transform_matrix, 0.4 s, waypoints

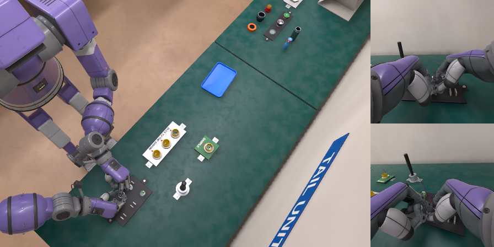R 490 -102 33, -5 65 -76, 100 7 -1, 8, tips 15 30 124, 15 60 126, 7 45 64, -10 43 56. L 481 -98 40, 42 -46 -78, -90 -33 -29, 0, tips 21 -44 81, 17 -50 125, 6 -43 75, -10 -40 66. Base. Camera 730 -87 1128, -20 32 -93, 78 62 5
right matrix: -0.049 0.998 -0.049 0.490 0.757 0.070 0.649 -0.102 0.651 -0.005 -0.759 0.033; gripper: 0.008; thumb: 0.015 0.030 0.124; index: 0.015 0.060 0.126; middle: 0.007 0.045 0.064; ring: -0.010 0.043 0.056
left matrix: 0.129 -0.899 0.419 0.481 -0.824 -0.333 -0.459 -0.098 0.552 -0.286 -0.783 0.040; gripper: 0.000; thumb: 0.021 -0.044 0.081; index: 0.017 -0.050 0.125; middle: 0.006 -0.043 0.075; ring: -0.010 -0.040 0.066
base: 0.000 0.000 0.000

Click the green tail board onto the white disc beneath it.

right matrix: -0.049 0.998 -0.050 0.490 0.757 0.070 0.649 -0.102 0.651 -0.006 -0.759 0.033; gripper: 0.000; thumb: 0.017 0.038 0.122; index: 0.016 0.052 0.124
left matrix: 0.134 -0.900 0.415 0.481 -0.825 -0.333 -0.456 -0.097 0.548 -0.281 -0.788 0.028; index: 0.017 -0.048 0.124
